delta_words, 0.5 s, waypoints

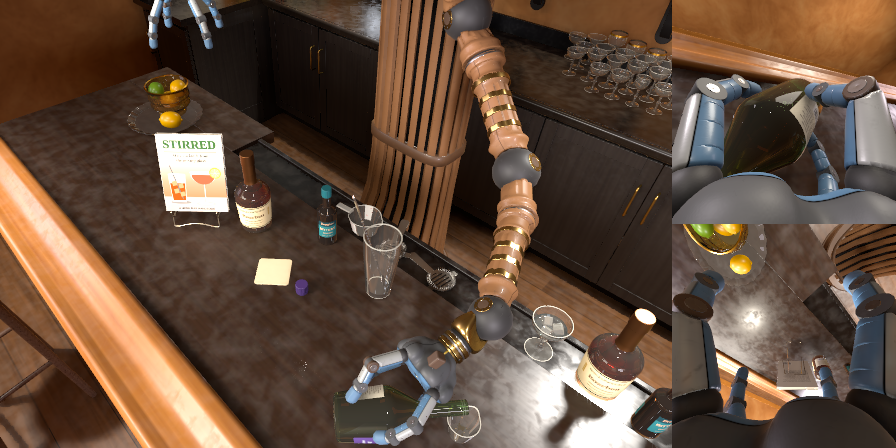R -435 531 1404, 0 100 0, 70 0 -71, 195, tips 0 -110 179, 109 0 179, 0 109 179, -109 0 179. L 60 824 393, -80 35 -48, -49 -85 21, 89, tips 0 52 178, 54 -1 178, -2 -56 178, -55 -1 178. Camera 908, 0 68 73, 100 0 0

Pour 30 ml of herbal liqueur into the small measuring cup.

R away 1 tipaway 0 L up 4 away 1 tipaway 0 close 15t500469488i455501481m502548480r547501480
